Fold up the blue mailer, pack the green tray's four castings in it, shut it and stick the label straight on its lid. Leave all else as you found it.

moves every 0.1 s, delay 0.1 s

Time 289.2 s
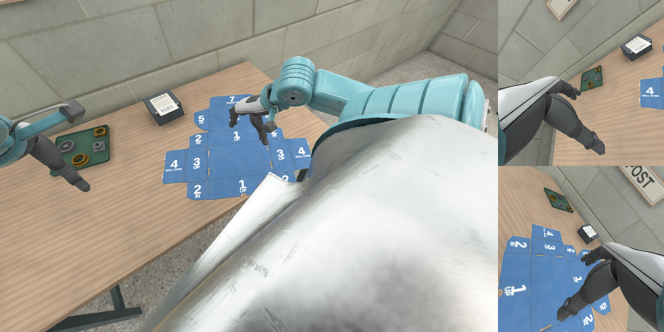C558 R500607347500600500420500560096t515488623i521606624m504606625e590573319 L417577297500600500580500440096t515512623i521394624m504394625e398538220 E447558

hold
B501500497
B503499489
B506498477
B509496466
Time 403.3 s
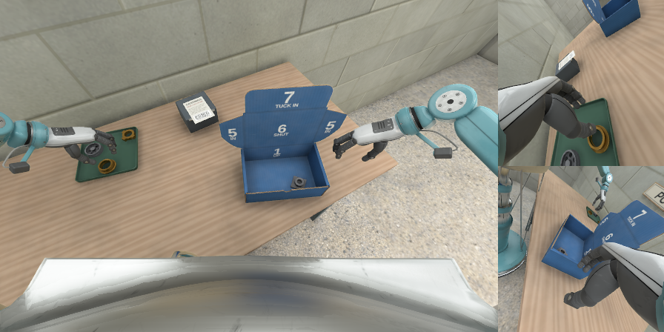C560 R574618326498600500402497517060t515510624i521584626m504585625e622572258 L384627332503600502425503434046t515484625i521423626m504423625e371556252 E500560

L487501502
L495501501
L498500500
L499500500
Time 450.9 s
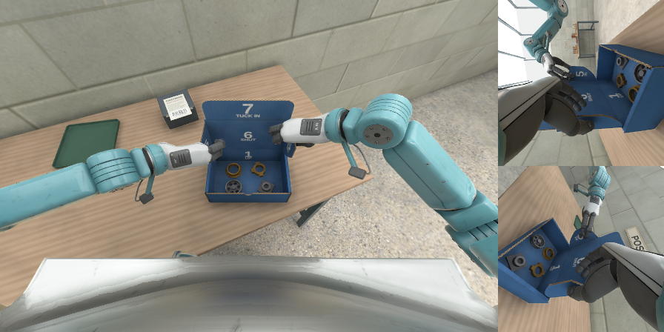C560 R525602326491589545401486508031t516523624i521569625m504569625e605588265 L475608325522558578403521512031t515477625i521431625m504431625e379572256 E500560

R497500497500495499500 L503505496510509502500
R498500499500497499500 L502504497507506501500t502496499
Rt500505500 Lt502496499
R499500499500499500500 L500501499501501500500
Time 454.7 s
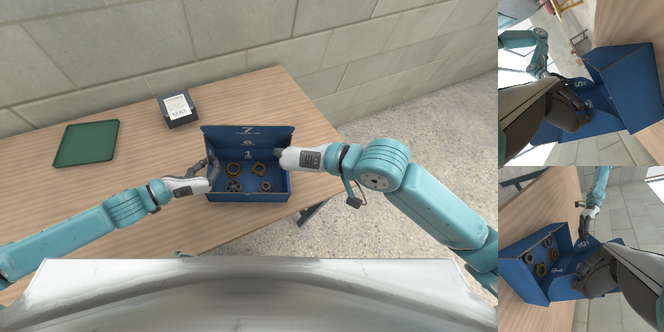C560 R525608317489572568401487497000t515535623i520547624m504547622e611592245 L475616318530517594405506530000t516465623i520452624m504452624e387588234 E500560

R502517491511500500500 L498514495514500501500
R503514494508500499500 L498511497511500500500
R503511496506500499500 L498507498507500500500i498519490m501508495
L499504499
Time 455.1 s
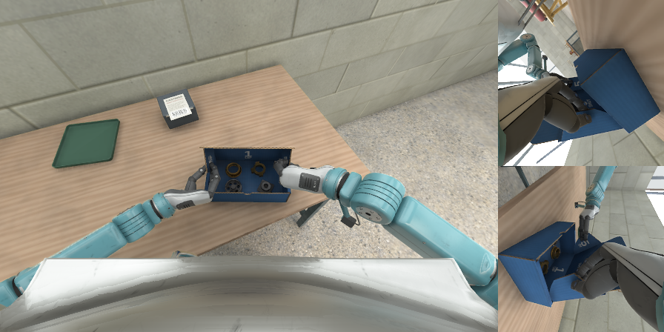C560 R526613314489562578401488496000t514535623i520546624m504548622e611592236 L475620316530501595405501530000t516465623i520453624m504452624e391592228 E500560

R500504500501500500500m501494497 L500501500501500500500
R500503501
hold
Rt503520493i499486493m500495498
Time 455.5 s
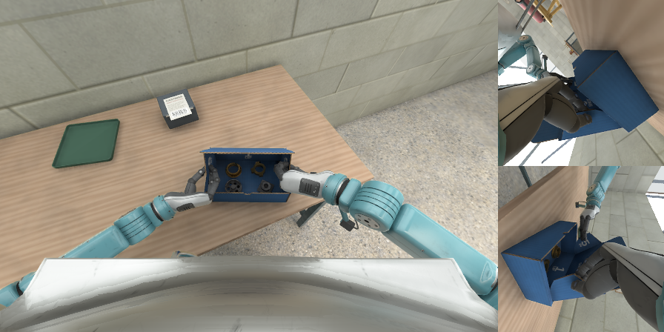C560 R526614313489559580401488495000t514535623i520546624m505548622e611592234 L474621315530498595405500530000t516466624i521454624m508453623e393593227 E500560

Rt501507498i500495498m500498499
Rt500499500i500501500m500501500
Rt500499500i500502500m500502500
Rt500499500i500502500m500502500
Rt501499500i500503500m500503500
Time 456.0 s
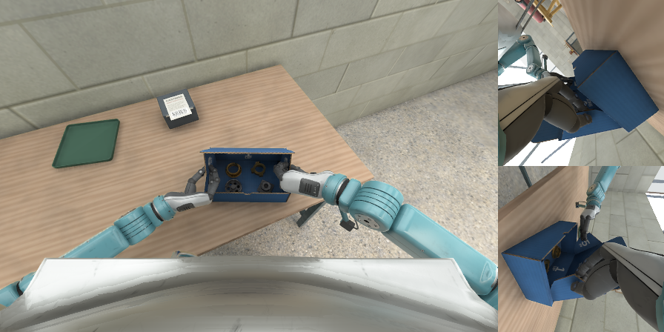C560 R526614313489560580401488495002t513532624i520548624m505549622e611592234 L474621315530498595405500530000t516466624i521454624m507453623e393593227 E500560

Rt501496500i500508501m500508501
Rt502489500i500516501m500514502 Li498517491m498509495
Rt502482500i500522501m499516502
Rt501482501i500521501m499518502
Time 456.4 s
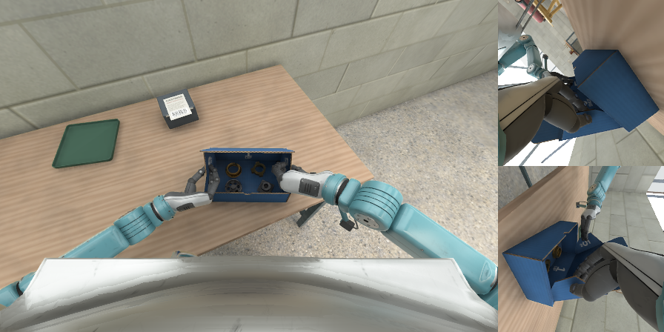C560 R526614313489560579401488495014t514527624i520556624m505557623e611592234 L474621315530498595405500530000t516466624i521454624m506453623e393593227 E500560

Rt500483500i500522500m499518501 Lt505472488i498517490m502506496
Rt500484500i501520500m500518501
Rt500485500i501520500m500520500
Rt500488500i500515500m500519500
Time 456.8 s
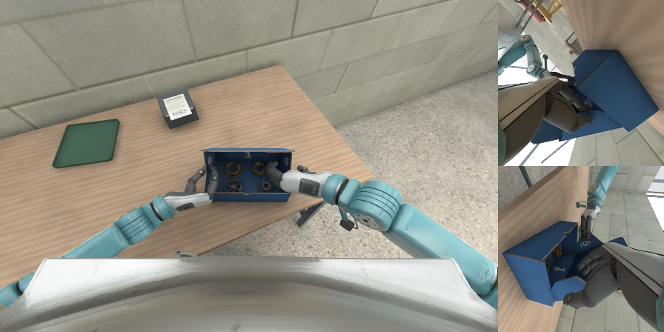C560 R526614313489560579401488495067t515503624i521587625m504583626e611592234 L474621315530498595405500530000t515466624i521454624m503453623e392593227 E500560

Ri500509500
Rt500498500
R502500499500499500500
R509498494501497500500
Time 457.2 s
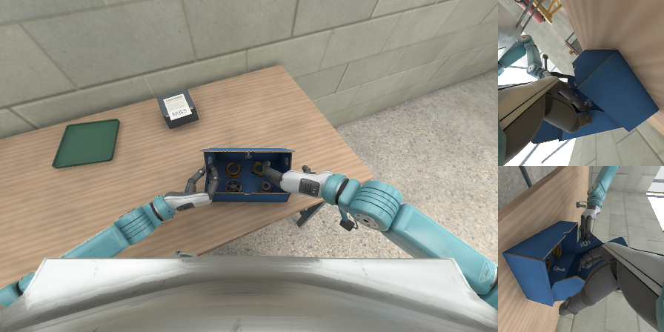C560 R526614313489560579401488495090t515494624i521599625m504599625e612592234 L474621315530498595405500530000t516466624i521454624m503453623e392593227 E500560

R516495488502494501500 Lt504472488m502507495
R520493483502492501500
R522491483502491501500
R525488492499490498500
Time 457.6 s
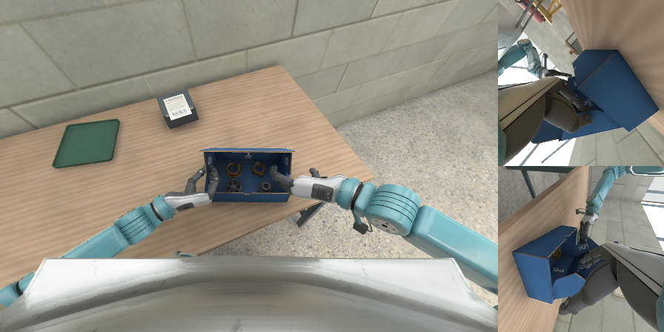C560 R531612309483558580402488487090t515494624i521599625m504599625e621582233 L474621315530498595405500530000t516466624i521454624m506453623e392593227 E500560

R527484502495490496500 Lm499508495
R526482511493492494500e520443526
R524482516492494494500
R521481517491494494500
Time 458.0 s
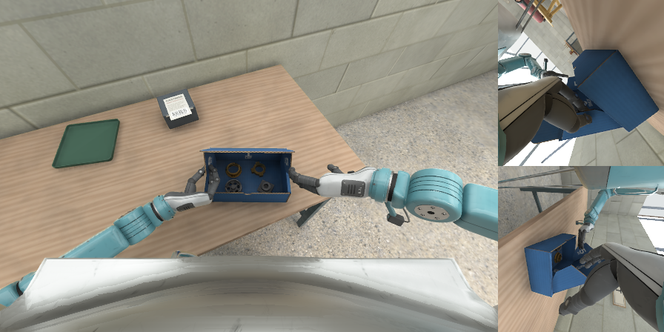C560 R543606309475564573404493474090t515494624i521599625m504599625e634553243 L474621315530498595405500530000t516466624i521454624m507453623e393593227 E500560

R517477520489493493500
R511471522488491492500
R500468523487490492500 Lt504472488m498509495
R490468523486491491500
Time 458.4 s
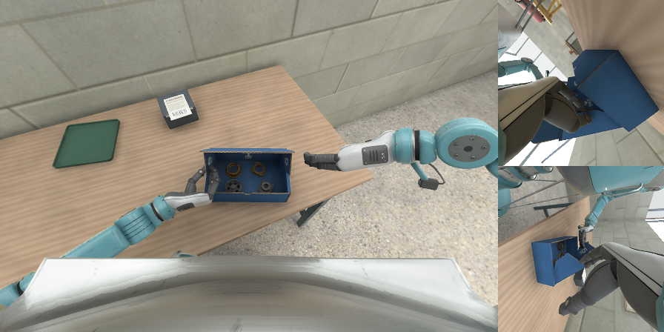C560 R549596317476577559407498464090t515494624i521599625m504599625e632554253 L474621316530498595405500530000t516466624i521454624m507453623e393593227 E500560

R483469523485491490500
R480469522486491489500 Lt505472488m501507496
R476473519486491489500
R472479516487491490500
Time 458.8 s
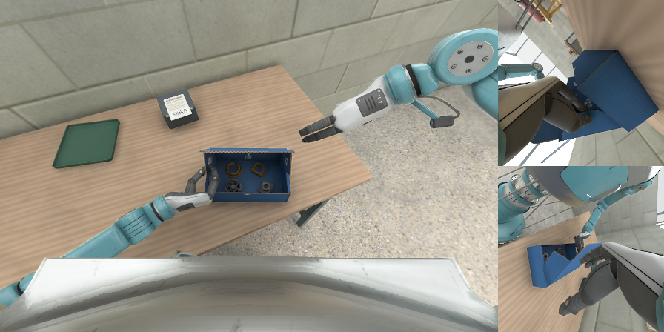C560 R543584325480589541412502453090t515494624i521599625m504599625e622559272 L474621315530499595405500530000t516466624i521454624m503453623e393593227 E500560

R466488511488489491500
R462497506489487491500
R457505502490486492500
R453510499491486492500e446494531
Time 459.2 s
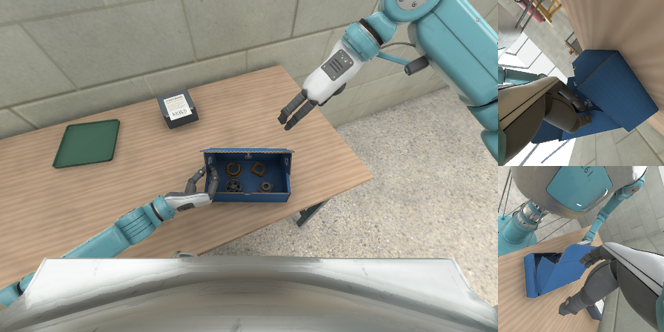C560 R530579329488597521421503439090t515494624i521599625m504599625e602556293 L474621315530499595405500530000t516466624i521454624m503453623e393593227 E500560

R451513497491486492500e443493526
R452513497490486492500
R461512493492488494500
R473510487495492497500e472498505
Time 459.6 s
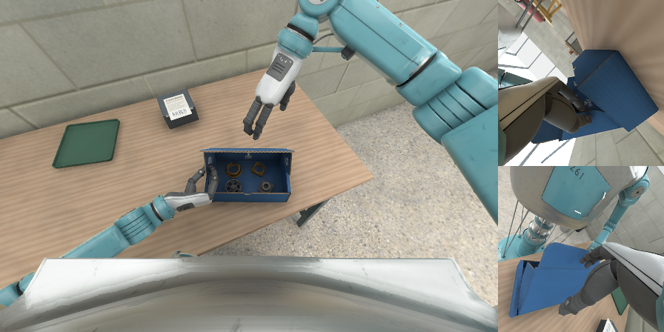C560 R508584327498600503438501421090t515494624i521599625m504599625e572553306 L474621315530498595405500530000t516466624i521454624m503453623e393593227 E500560

R487509482498497499500e494502501
R496510480
R500514480500500500500
R500517482
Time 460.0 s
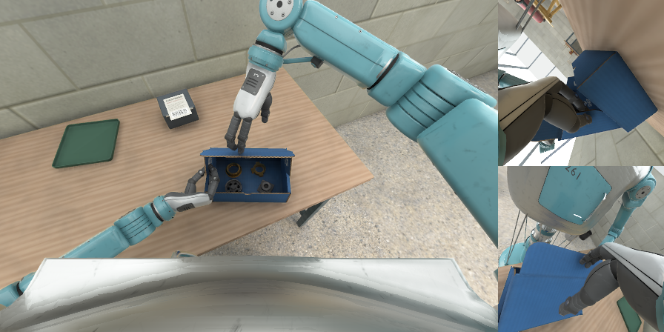C560 R503588320500600500442500419089t515494624i521597626m504599625e571554305 L474621315530499595405500530000t516466624i521454624m503453623e393593227 E500560

R500521486i500503499
R500525490
R500528496i500502500 Lt503473488m502508495
R500528501
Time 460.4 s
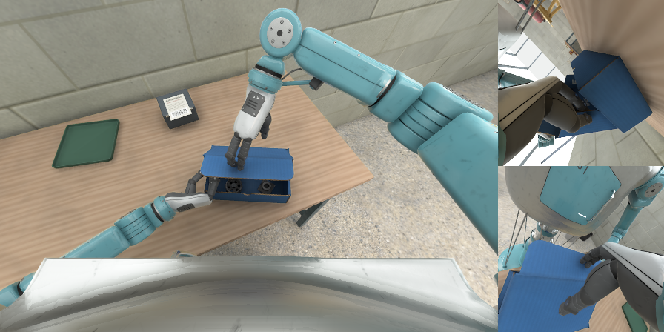C560 R502596314499600499442499418090t515494624i521600625m504598625e574561303 L474621315530499595405499530000t516466624i521454624m503453623e393593227 E500560

R501527505499500499500i500499500
R501524507498500499500m500502501
R501520509496500499500
R501516508495500499500
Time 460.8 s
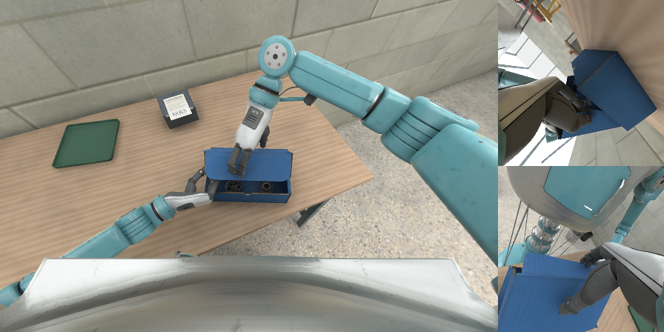C560 R502605316499600497442497418091t515494624i521599625m504601625e573564302 L474621316530498595405500530000t517466624i521454624m506453623e393593227 E500560

R501511506m500497501
Rm500496501
R501503502500501499500m499495501
R501502501
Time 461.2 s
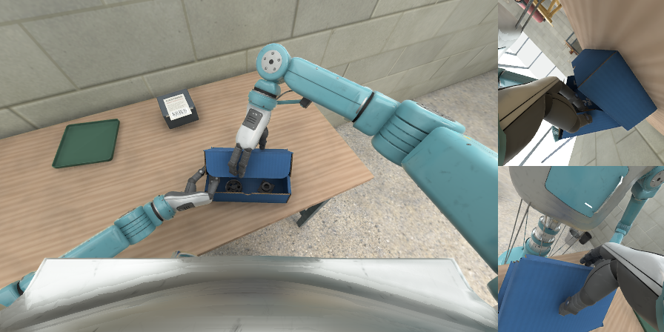C560 R502609317499600492443493418092t515494624i521599625m505602625e570565302 L474621316530498595405500530000t517466624i521454624m506453623e393593227 E500560

Rm499495500
Rm499495500 Lt502477491i498515492m499508495
Rm499495500 Lt501490497i499506497m500503498
Rt501501500m499495501 Lt500501500i500499500m500499500
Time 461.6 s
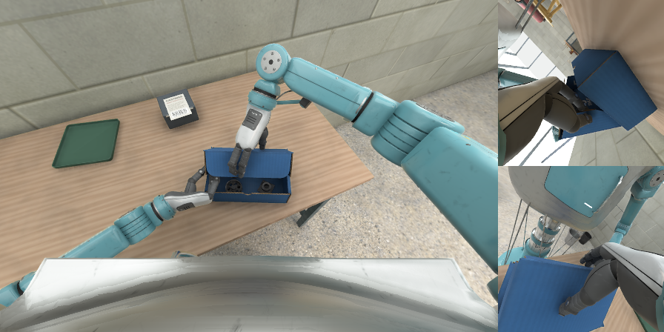C560 R502609317500600491442492419092t515493624i521599625m504601625e569565302 L474621316530498595405500530000t517466624i521454624m506453623e393593227 E500560

Rm500495501
Lt500501500i500498500m500498500
Rt501502501m500495501 L500501500t500501500i500498500m500498500
Rm500494501 Lt500503499i500495500m501495500
Lt499506500i501487501m500487501
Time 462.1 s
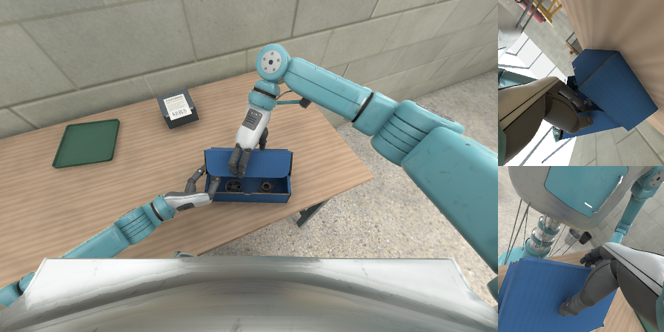C560 R502609317500600491442493419091t515493624i521599625m504600625e569565302 L474621315530498595405500530003t517470624i521452624m506451623e393593227 E500560

Li500487501m499487501
Rt501502500 Lt499502500i500490501m498491501
L500500500t499498500i500495501m499496501
Rt501503500 L497500493t499496501m499498501
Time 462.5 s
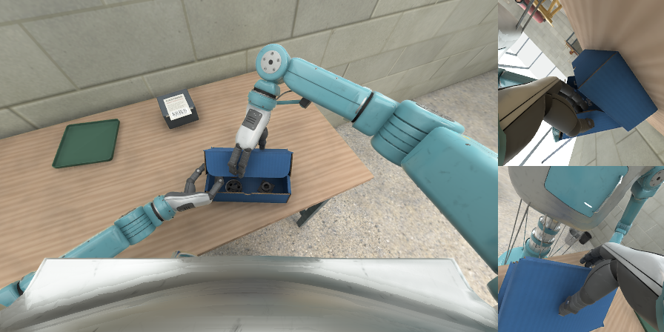C560 R502609317500600491442493419091t515494624i521599625m504600625e569565302 L474621315530498595405500530022t516474624i521438625m505437625e393593227 E500560

L494500484
Rm500494500 L490500478500501501500t500498500i500499500
Rt501502501 L486499479500501503500
L477496487500504508500
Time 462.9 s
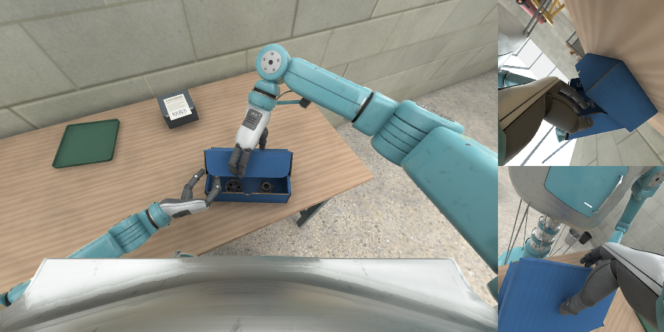C560 R502609317500600491442493419090t515494624i521599625m504599625e569565302 L471621309531499595405498531020t515471625i521436625m504436625e389589220 E500560

L468494496499507513500
Rt501503501 L466495507498508515500
L470497515498508515500
L479499516503509514500
